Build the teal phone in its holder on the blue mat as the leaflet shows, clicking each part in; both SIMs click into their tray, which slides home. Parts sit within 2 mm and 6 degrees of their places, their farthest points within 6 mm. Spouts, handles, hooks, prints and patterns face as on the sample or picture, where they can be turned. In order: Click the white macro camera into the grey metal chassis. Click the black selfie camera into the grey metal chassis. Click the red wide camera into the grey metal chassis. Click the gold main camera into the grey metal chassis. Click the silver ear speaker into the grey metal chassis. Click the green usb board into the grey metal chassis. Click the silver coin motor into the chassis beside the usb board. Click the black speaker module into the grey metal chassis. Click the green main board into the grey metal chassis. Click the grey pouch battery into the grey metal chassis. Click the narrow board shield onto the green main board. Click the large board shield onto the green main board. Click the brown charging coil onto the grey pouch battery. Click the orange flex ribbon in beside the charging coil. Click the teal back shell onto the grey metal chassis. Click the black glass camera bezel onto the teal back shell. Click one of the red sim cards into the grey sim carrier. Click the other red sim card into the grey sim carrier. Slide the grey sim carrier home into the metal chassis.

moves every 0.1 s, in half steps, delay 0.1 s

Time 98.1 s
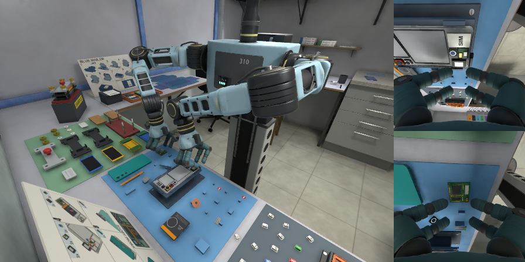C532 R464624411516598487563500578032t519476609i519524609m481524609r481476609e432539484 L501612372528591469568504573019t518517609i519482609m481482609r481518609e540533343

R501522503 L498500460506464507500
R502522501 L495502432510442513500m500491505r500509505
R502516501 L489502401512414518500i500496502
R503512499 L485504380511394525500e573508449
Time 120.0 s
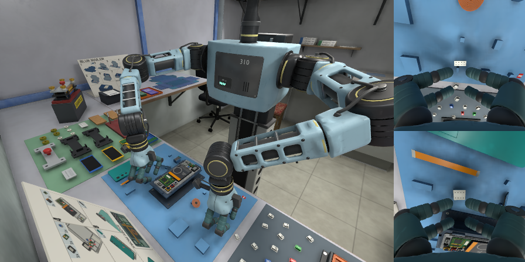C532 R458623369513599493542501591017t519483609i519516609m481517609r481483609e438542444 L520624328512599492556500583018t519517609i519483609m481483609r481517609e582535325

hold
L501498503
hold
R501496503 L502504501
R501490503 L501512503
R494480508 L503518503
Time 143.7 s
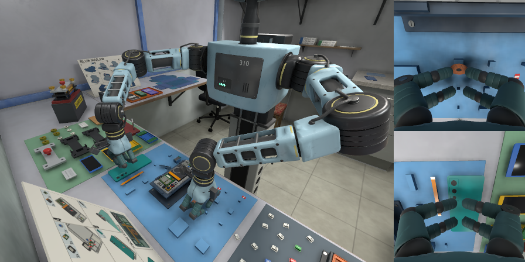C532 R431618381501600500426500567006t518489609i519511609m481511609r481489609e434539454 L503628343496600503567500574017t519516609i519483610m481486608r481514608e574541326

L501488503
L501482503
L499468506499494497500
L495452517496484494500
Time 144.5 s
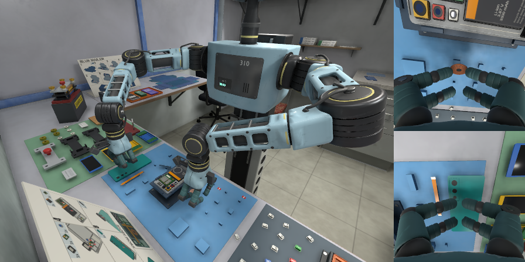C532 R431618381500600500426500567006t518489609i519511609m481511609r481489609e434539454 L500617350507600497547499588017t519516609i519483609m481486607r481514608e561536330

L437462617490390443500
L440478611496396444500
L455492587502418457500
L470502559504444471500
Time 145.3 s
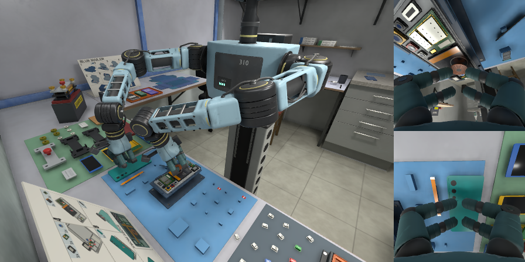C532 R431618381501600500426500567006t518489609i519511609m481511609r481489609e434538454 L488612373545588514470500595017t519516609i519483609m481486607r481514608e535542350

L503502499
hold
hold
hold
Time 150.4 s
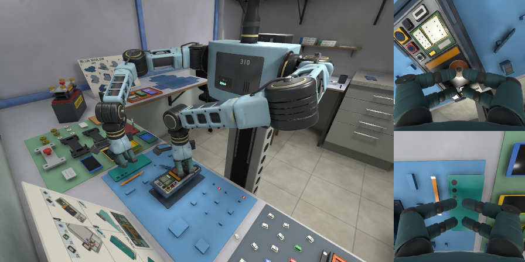C532 R431618381500600500426500567006t518489609i519511609m481511609r481489609e434539453 L488618373504600501470500595007t518511606i519488606m481489608r481511608e548537337

R503498499 L505484498m500501500
R511498494 L506478501502496496500
R524500486 L510474502501490498500t500500501
R539510471 L518470504501476498500t500499500i500501500m500501500e509476495
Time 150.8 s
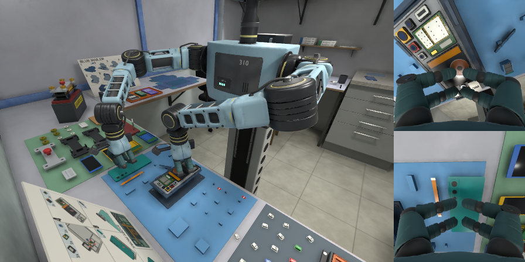C532 R431618380501600500426500567006t518489609i519511609m481511609r481489609e434539453 L488616373506600502468500595008t519512608i519488608m481490608r481510607e548535337

R548520460 L526468501501456498500t500501501i500499501m500499501r500501502e521476487
R548524460 L538470499502428496500t500499500i500501500m500501500r500499500e530476482
R541520468 L547474497502406496500i500502500
R526514481 L556484496503386497500t500499501i500501501m500498501r500501501
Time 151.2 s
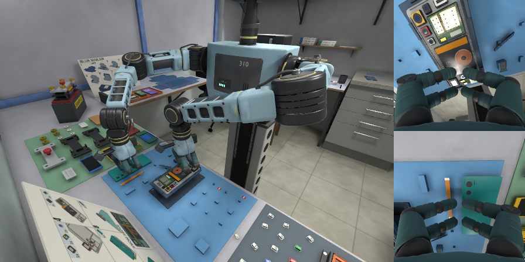C532 R437621375501600501426500567006t518489609i519511609m481511609r481489609e436541448 L491611373506600503450500587008t519512609i519488608m481490608r481510608e551532335

R515510491 L562492494503376497500t500500501m500498501
R505506498 L561498490503370497500
R502506501 L560504487505368498500
L560518483504368500500
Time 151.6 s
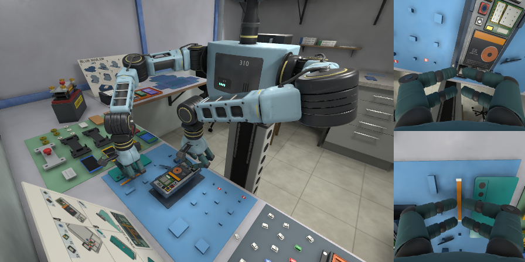C532 R441623373500600500426500567006t518489609i519511609m481511609r481489609e437542445 L500609372503600508407500538007t519511609i519489609m481489609r481511609e561530330

L559530480504368500500e576506477
L559544476504372500500e572510481
R502498501 L554550476504378502500
L547552477504398502500
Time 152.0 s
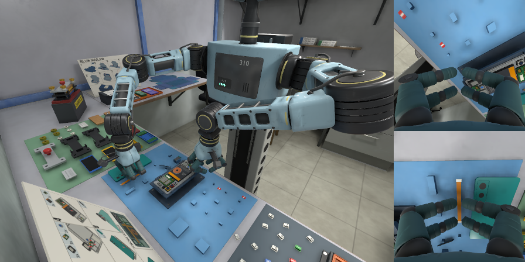C532 R440624373501600500426500567006t518489609i519511609m481511609r481489609e437542445 L511614368495599511410500457007t519511609i519489609m481489609r481511609e576531326

L539550482502418501500
L527540488502446501500
L518528495500468500500
L507516499
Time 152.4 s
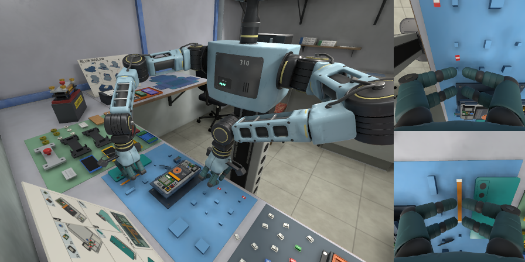C532 R441624372500600500426500567006t518489609i519511609m481511609r481489609e437542444 L516622365489599509437500422007t519511609i519489609m481489609r481511609e582535325

L502510501
L500506500
L502504501
L502502501
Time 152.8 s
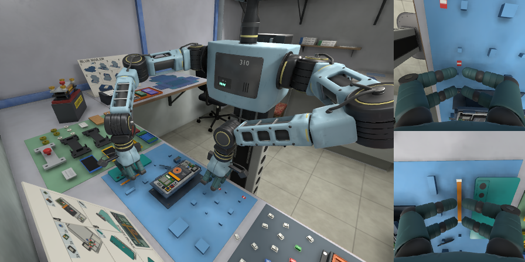C532 R440624373500600500426500567006t518489609i519511609m481511609r481489609e437542444 L517624365489599508440500420007t519511609i519489609m481489609r481511609e582536325

hold
hold
L501500503
hold
hold
R500500504 L500500504
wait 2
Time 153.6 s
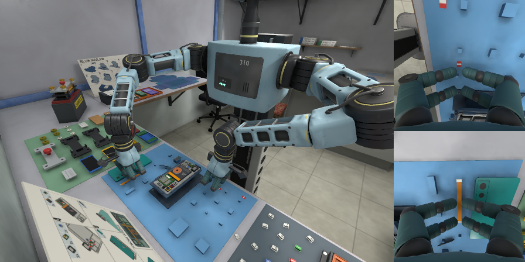C532 R440624373500600500426500567006t518489609i519511609m481511609r481489609e437542445 L517624365489599508440500420007t519511609i519489609m481489609r481511609e582537325

hold
hold
R500508500 L502494501
R500516500 L502488501
R500522500 L507480494
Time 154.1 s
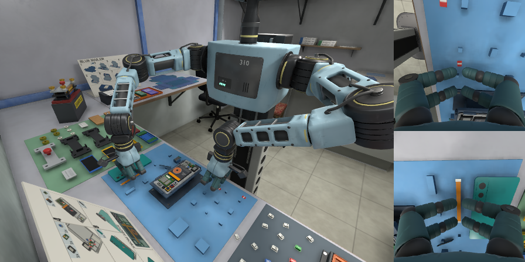C532 R440624373500600500426500567006t518489609i519511609m481511609r481489609e437542445 L517624365489599508440500420007t519511609i519489609m481489609r481511609e582536325

R500520500 L513476490
R502516501 L520478485
R502512501 L523486482
R502506501499498502500 L523492484
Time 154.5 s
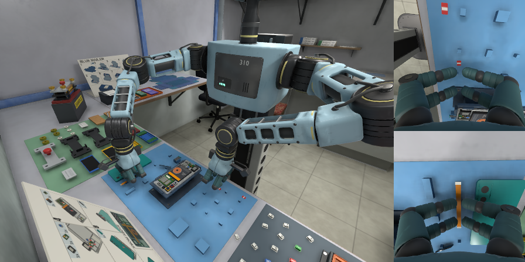C532 R440628372501600500426500567006t518489609i519511609m481511609r481489609e438544444 L519621363489599508440500420007t519511609i519489609m481489609r481511609e586535325

Rt500505500i500495500m500495500r500505500 L517496486
hold
Rt500505500i500495500m500495500r500505500 L505500498
Rt500501499i500499499m500499499r500501499
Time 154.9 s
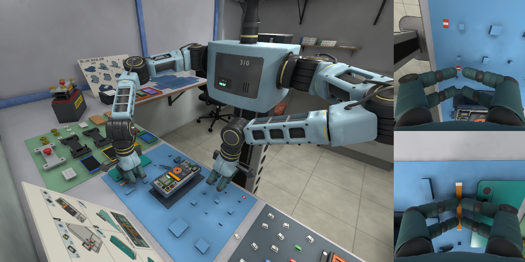C532 R440628372500600500425500566000t518493609i519508609m481508609r481493609e438544443 L521620361489599508440500420007t519511609i519489609m481489609r481511609e589534325

Rt500502498i500497498m500497498r500503498
R501498503i500496497m500496497r500504497
R501494503t500503498
R501490503
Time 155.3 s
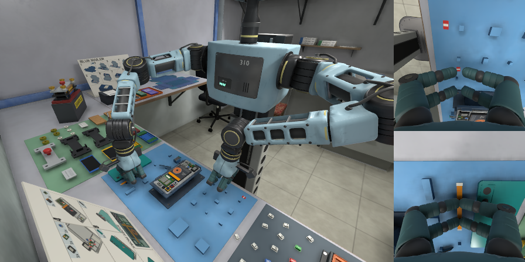C532 R440628372500600500425500566000t518494609i519507609m481507609r481494609e438544444 L521620361489599508440500420007t519511609i519489609m481489609r481511609e589534325

R501484503
R507474503
R519462502
R548452500
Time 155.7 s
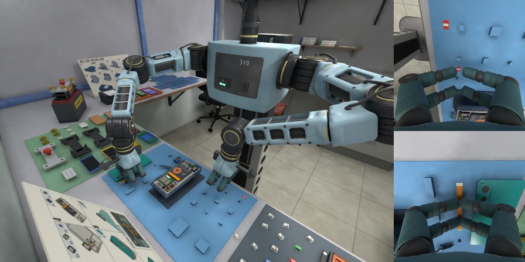C532 R441625372500600500425500566000t518494609i519507609m481507609r481494609e437542444 L521620361489599508440500420007t519511609i519489609m481489609r481511609e589534325

R580446496
R614448494
R637454493
R649468494e522480455
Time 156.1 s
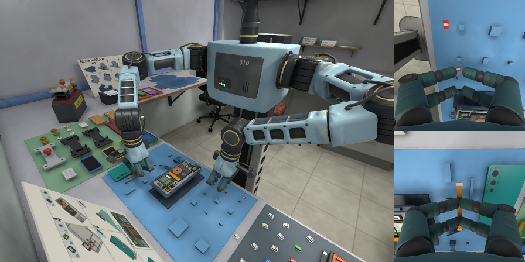C532 R451618372499600500425500566000t518494609i519507609m481507609r481494609e437539444 L521620361489599508440500420007t519511609i519489609m481489609r481511609e589534325

R652480493 Le496494500
R643492493
R627496495
R595500498
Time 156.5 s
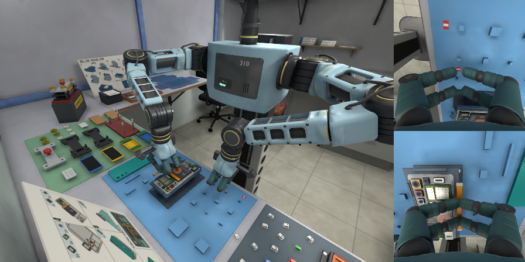C532 R477614370499600500425499566000t518494609i519507609m481507609r481494609e443536433 L521620361489599508440500420007t519511609i519489609m481489609r481511609e589534325

R562498499499500497500
R530502500
R513504501
R503506503
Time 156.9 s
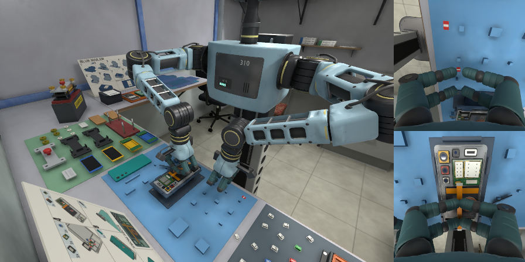C532 R488614369500600500425500566000t518494609i519507609m481507609r481494609e446537429 L521620361489599508440500420007t519511609i519489609m481489609r481511609e589534325

hold
R499502502
hold
hold
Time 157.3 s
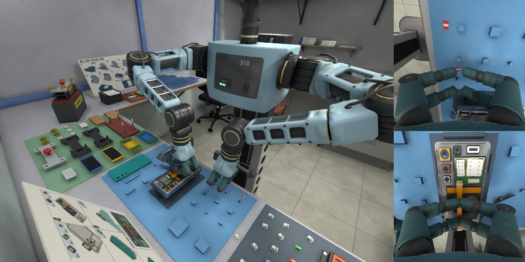C532 R488615369500600500425500566000t518494609i519507609m481507609r481494609e446537429 L521620361489599508440500420007t519511609i519489609m481489609r481511609e589534325

hold
R501502503
R499506502
R499508502499500502500
R499508502
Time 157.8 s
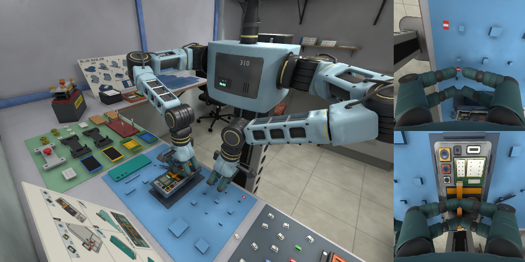C532 R488616369500600500425500566000t518494609i519507609m481507609r481494609e446538429 L521620361489599508440500420007t519511609i519489609m481489609r481511609e589534325

R501506503
R501504503
R501504503
R499504502
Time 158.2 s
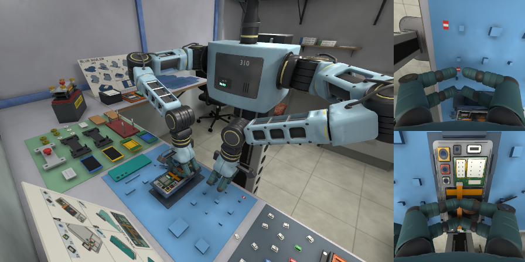C532 R488617369499600500425500566000t518494609i519507609m481507609r481494609e446538429 L521620361489599508440500420007t519511609i519489609m481489609r481511609e589534325

R499504502
hold
Rt500500499i500499498m500499498r500501498
Rt500495500i500504500m500504500r500496500
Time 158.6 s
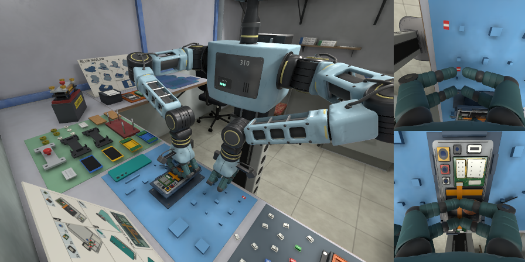C532 R487617369499600500425500566000t518494609i519507609m481507609r481494609e446538429 L521620361489599508440500420007t519511609i519489609m481489609r481511609e589534325

Rt500492501i500507501m500507501r500492501
Rt500493501i500507501m500507501
Rt500494501i500506501m500506501r500493501
Rt500496501i500505501m500505501r500495501
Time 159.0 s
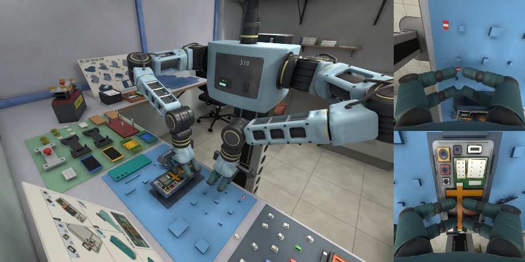C532 R487617369499600500425500566008t518487609i519512608m481512608r481488608e446538429 L521620361489599508440500420007t519511609i519489609m481489609r481511609e589534325

R501502503t500497501i500505502m500504501r500496501
Rr500497501
hold
R500500504t500499500i500502501
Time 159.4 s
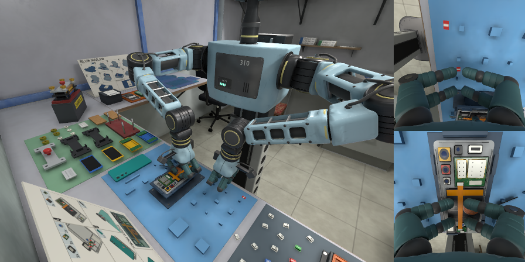C532 R488617369499600500425500566014t518485609i519514608m481515609r481485609e446538429 L521620361489599508440500420007t519511609i519489609m481489609r481511609e589534325

R498496504t500502499i500498500m500497499r500503499
R498492504i500496499m500496498r500504498
R499490502t500503499m500496498r500504498
R501488503t500500501i500501501m500501501r500499501
R501490503r500498502
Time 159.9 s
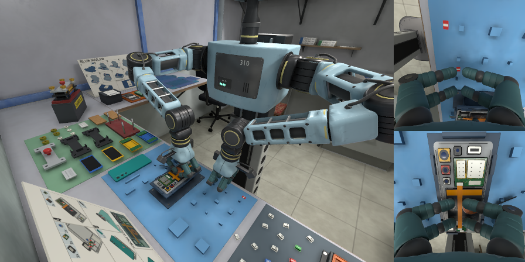C532 R487616369499600500425500566008t518487608i519511607m481512607r481488607e446538429 L521620361489599508440500420007t519511609i519489609m481489609r481511609e589534325

hold
hold
R501496503
hold
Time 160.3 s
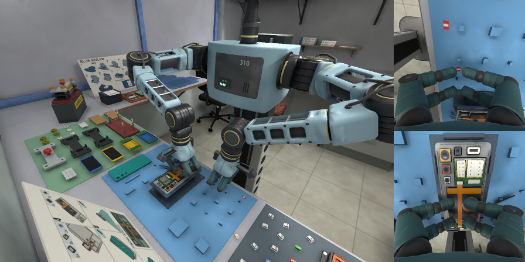C532 R487615369499600500425500566012t518486609i519514609m481514609r481486609e446537429 L521620361489599508440500420007t519511609i519489609m481489609r481511609e589534325

R501496503
hold
hold
R499498502
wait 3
R501502503t500505500i500495500m500495500r500505500
R498504504501500498500
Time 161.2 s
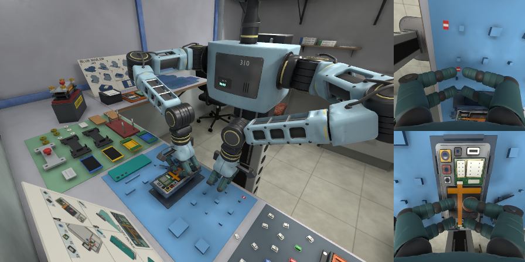C532 R487615369499600500425500566011t518486609i519514609m481514609r481486609e446537429 L521620361489599508440500420007t519511609i519489609m481489609r481511609e589534325

R498506504t500505500i500495500m500495500r500505500
R498506504t500505500i500495500m500495500r500505500
R501512503t500505500i500495500m500495500r500505500
R501520503m500495500r500505500
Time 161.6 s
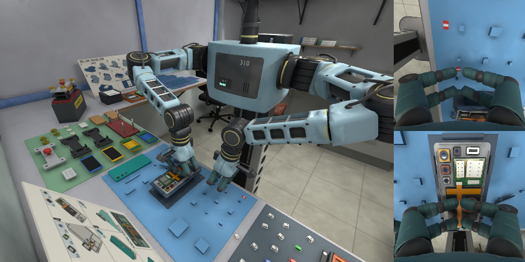C532 R487616369500600500425500566000t518492609i519508609m481509609r481491609e446538430 L521620361489599508440500420007t519511609i519489609m481489609r481511609e589534325

R501524503t500502498i500497498m500498498r500503498
R501526503t500503498i500496497m500497497r500504497
R501528503t500504497i500494496m500494496r500506496
R498528504i500493497
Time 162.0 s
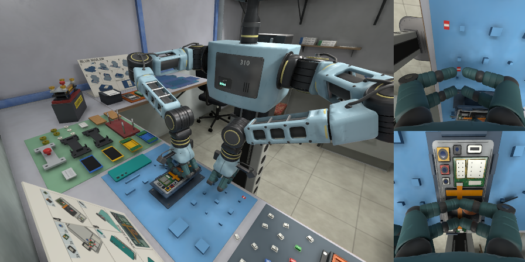C532 R488618369500600499425500566000t518495608i519506607m481506607r481495607e446539429 L522620361489599508440500420007t519511609i519489609m481489609r481511609e589534325

R498528504
R498526504i500494498
R498516504t500500501i500497500m500498500r500502500
R498506504t500494502i500504502m500504502r500495502
